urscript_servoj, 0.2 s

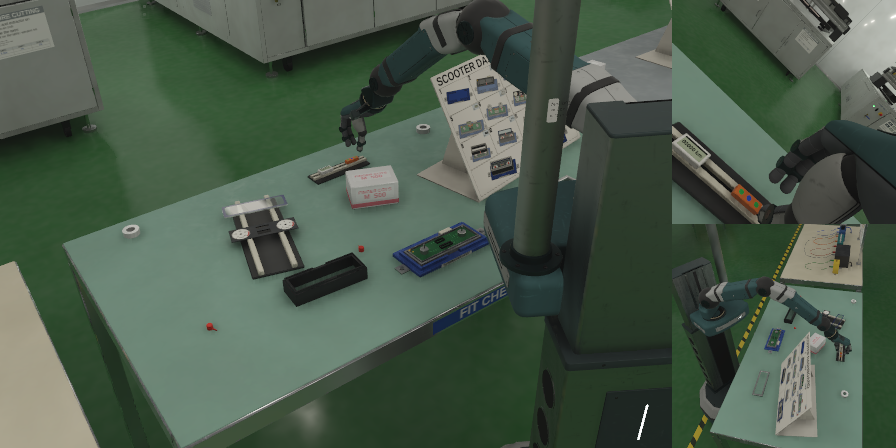R joints -31 65 64 12 -1, 688 402 60, 4 1 -100, 85 53 4, 22, tips 15 28 124, 24 65 125, 7 65 125. Torso joints 662. Base. Camera -883 443 871, 83 1 -56, -3 -100 -7
servoj([-0.5488, 1.1320, 1.1107, 0.2143, -0.0102])
rq_move(197)
set_thumb([0.015, 0.028, 0.124])
set_index([0.024, 0.065, 0.125])
set_middle([0.007, 0.065, 0.125])
set_torso([0.662])
set_base([0.000, 0.000, 0.0000])

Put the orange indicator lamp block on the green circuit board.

servoj([-0.5503, 1.1284, 1.1154, 0.2130, -0.0092])
set_base([0.000, 0.000, 0.0002])
